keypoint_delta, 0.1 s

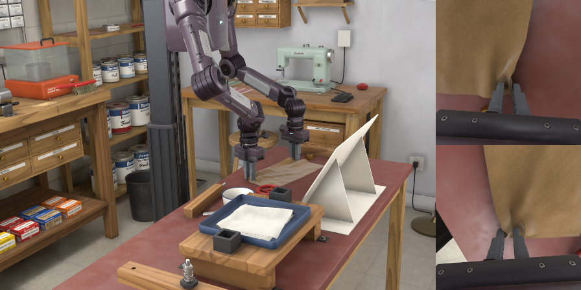R 91 740 1939, 0 100 0, 71 0 -70, 14. L 288 739 2138, 0 100 0, -71 0 70, 14. Base. Camera 1476, -1 30 95, 100 4 0

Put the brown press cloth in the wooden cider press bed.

R495499504 L495499504 B500500500
